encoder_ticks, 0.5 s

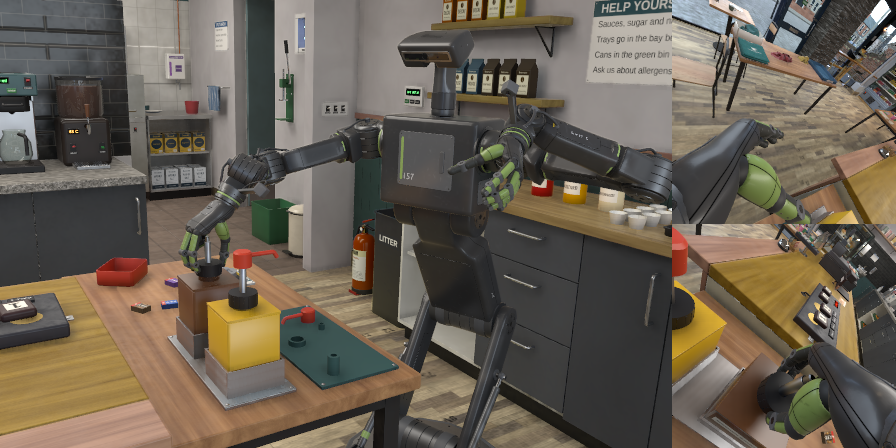R joints 73 30 -67 74 43 -76 55, 658 -201 189, 1 1 -100, 97 -23 1, 48, tips 14 14 124, 24 77 125, 6 77 125, -11 42 56, -22 42 51. L joints 47 84 -21 138 55 -77 141, 457 312 413, 73 -51 -45, -47 -86 21, 96, tips 15 12 123, 21 -106 124, 4 -106 125, -13 -107 122, -28 -104 102. Torso joints 467. Base. Camera 1509 837 613, -76 -61 -24, -63 78 2
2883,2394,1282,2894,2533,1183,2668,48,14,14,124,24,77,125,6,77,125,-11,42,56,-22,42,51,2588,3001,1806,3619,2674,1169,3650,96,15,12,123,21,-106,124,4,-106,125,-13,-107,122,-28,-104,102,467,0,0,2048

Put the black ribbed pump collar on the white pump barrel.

2928,2178,1283,2619,2394,886,3135,33,19,44,117,22,61,123,6,62,121,-11,43,56,-21,41,52,2592,2997,1806,3617,2675,1164,3647,96,15,12,123,21,-106,124,4,-106,125,-13,-107,122,-28,-104,102,465,0,0,2048
